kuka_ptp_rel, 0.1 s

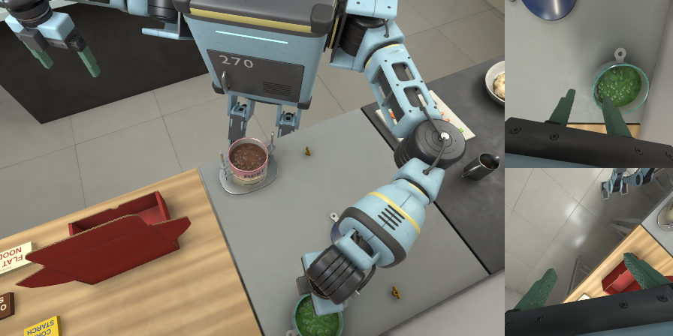R joints 145 79 -90 123 -63 115 -130, 310 -379 339, 0 0 -100, 0 100 0, 110. L joints 103 32 -87 66 87 -89 -32, 606 255 101, -1 -1 -100, 91 41 -2, 45. Torso joints 469. Base. Camera 719 149 817, -46 -12 -88, -24 97 -1

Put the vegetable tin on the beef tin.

R: PTP_REL {A1 -0.02, A2 0.01, A3 -0.02, A4 -0.04, A5 -0.04, A6 -0.01, A7 -0.05}
L: PTP_REL {A1 -0.04, A2 -0.39, A3 -0.12, A4 -0.64, A5 -0.05, A6 -0.17, A7 0.06}
